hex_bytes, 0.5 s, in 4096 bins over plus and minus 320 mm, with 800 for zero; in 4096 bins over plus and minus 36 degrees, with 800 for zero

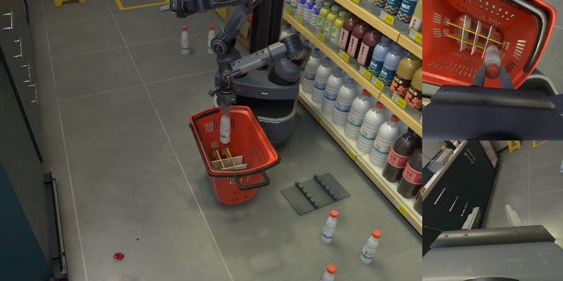R -198 822 1865, -71 41 58, 71 46 54, 58. L 73 1241 1637, 0 100 0, -51 0 86, 30. Base. Camera 1664, 0 66 75, 100 0 0

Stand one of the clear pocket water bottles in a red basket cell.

800800800800800800793803802A49800800800C73800800800
